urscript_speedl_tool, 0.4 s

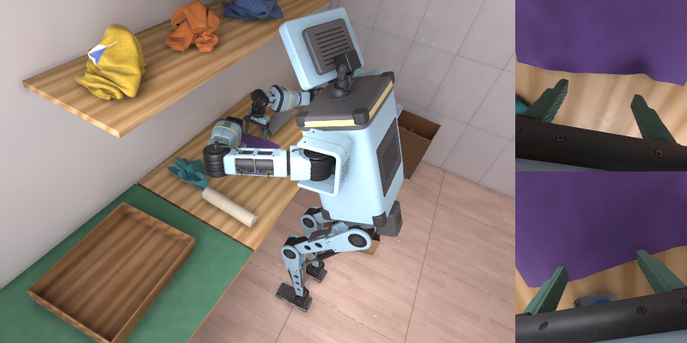R 105 1113 1419, 0 100 0, -88 1 48, 94. L -5 1107 1188, 0 100 -1, 87 -1 -49, 86. Base. Camera 1149, 7 69 72, 99 -10 0

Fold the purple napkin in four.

speedl(in_tool([0.020, 0.107, -0.049, 0.04, 0.00, -0.15]), a=5) # right
rq_move(152) # right
speedl(in_tool([0.030, -0.104, -0.032, -0.05, -0.01, -0.17]), a=5) # left
rq_move(151) # left
set_base([0.000, 0.000, 0.000])
